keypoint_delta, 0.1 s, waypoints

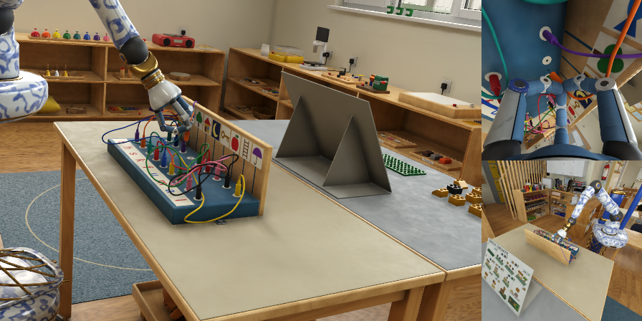R -98 387 1441, 63 77 -2, 77 -63 -2, 1, tips 0 -7 130, 9 4 133, -8 4 133. Base. Camera 1244, 4 30 95, 99 -12 0

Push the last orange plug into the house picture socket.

R513527501512489499504494500t500503498i490496493m510496493 B500500500
